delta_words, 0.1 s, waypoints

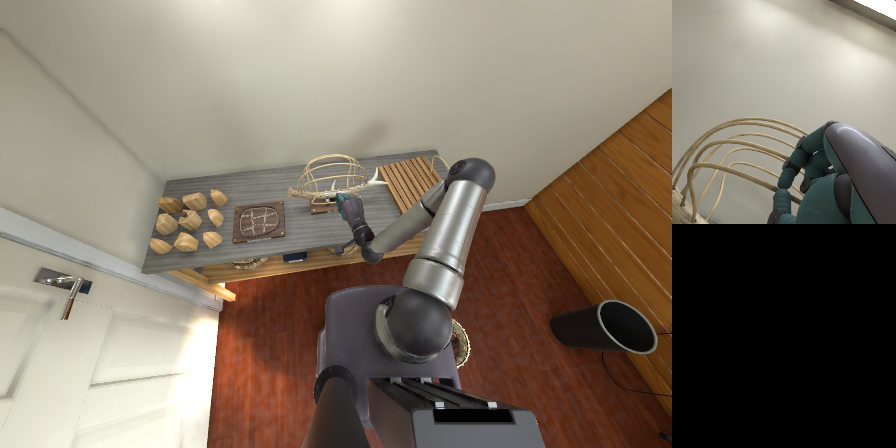R 6 686 494, -43 47 77, -12 -87 47, 0, tips 18 36 107, 20 51 108, 6 44 67, -10 42 60, -22 40 54. Base. Head 0 60. Camera 865, 0 87 50, 100 0 0

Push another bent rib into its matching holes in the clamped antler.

R down 6 away 5 tipaway 0 open 1t500502499i500497498m500500500r500500499l501500500 B500500500 E499497
